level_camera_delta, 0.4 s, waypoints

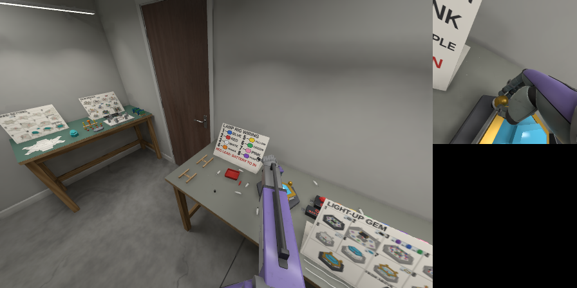R 393 764 705, -1 100 1, 84 0 54, 16, tips 14 32 121, 25 62 122, 6 65 122, -9 30 75, -17 31 66. Base. Camera 1703, 0 57 82, 100 0 0

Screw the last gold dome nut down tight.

R501500501499583500484t506527488i496485496m500483493r500498494l502499494 B500500500
